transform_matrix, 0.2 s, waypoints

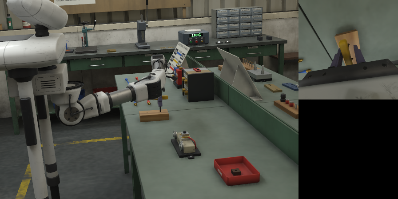R 666 458 84, 0 -1 -100, -5 -100 1, 34. Base. Camera 387 -1581 675, 11 96 -27, 99 -12 -5
matrix: 0.999 -0.051 -0.003 0.666 -0.051 -0.999 -0.011 0.458 -0.002 0.011 -1.000 0.084; gripper: 0.034
base: 0.000 0.000 0.000

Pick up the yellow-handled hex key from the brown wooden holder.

matrix: 0.999 -0.050 -0.002 0.666 -0.050 -0.999 -0.010 0.457 -0.002 0.010 -1.000 0.081
